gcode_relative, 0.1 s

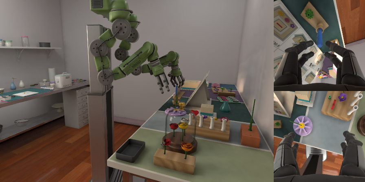R 344 -154 215, 40 7 -92, -1 -100 -8, 126, tips 18 -74 147, 18 74 147, -18 74 147, -18 -74 147. L 465 258 153, 23 21 -95, -70 71 -1, 32, tips 18 24 146, 18 -24 146, -18 -24 146, -18 24 146. Base. Camera 308 -1271 437, -12 97 -22, 99 13 1

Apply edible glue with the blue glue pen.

T2 G91 G1 X0.0 Y0.0 Z0.0 A0.0 B0.0 C0.0 S31.7
